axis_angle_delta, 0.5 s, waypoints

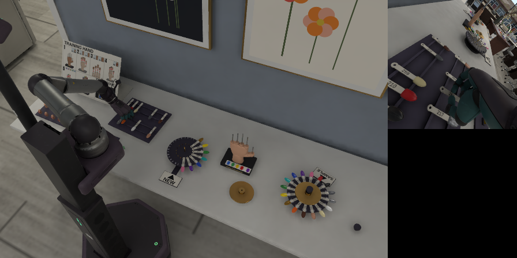R 423 205 39, -1 0 -100, 10 -99 0, 1, tips 18 35 106, 19 57 108, 7 44 63, -10 42 57, -22 41 52. Base. Camera -384 -880 1501, 50 39 -78, 57 -82 -4

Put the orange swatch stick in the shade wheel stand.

position: 1.1 -7.5 2.9; rotation: 0.00 0.01 1.00 34.7; gripper: 0.0; thumb: 0.1 0.5 -0.2; index: 0.1 -0.4 -0.2; middle: 0.0 0.0 0.0; ring: -0.1 0.1 -0.1; little: 0.0 0.1 -0.1
